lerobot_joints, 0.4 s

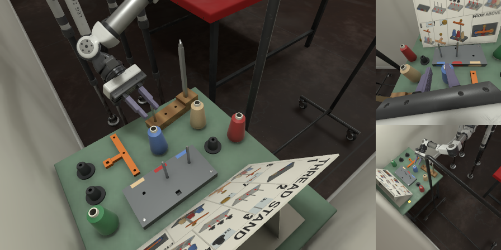R joints -7 101 115 112 -37 -88 59, 752 -300 929, 85 5 -53, 6 -100 0, 32. Torso joints 672. Base. Camera 1135 -504 1379, -46 41 -79, 72 69 -7
{"j1.pos": -6.9, "j2.pos": 101.3, "j3.pos": 114.7, "j4.pos": 112.2, "j5.pos": -36.7, "j6.pos": -88.1, "j7.pos": 59.3, "grip.pos": 29, "t1.pos": 671.9, "forward.pos": 0.0, "left.pos": 0.0, "turn_left.pos": 0.0}

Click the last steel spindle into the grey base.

{"j1.pos": -16.8, "j2.pos": 104.2, "j3.pos": 120.0, "j4.pos": 130.1, "j5.pos": -23.4, "j6.pos": -80.3, "j7.pos": 58.1, "grip.pos": 29, "t1.pos": 673.1, "forward.pos": -0.1, "left.pos": 0.0, "turn_left.pos": 0.0}
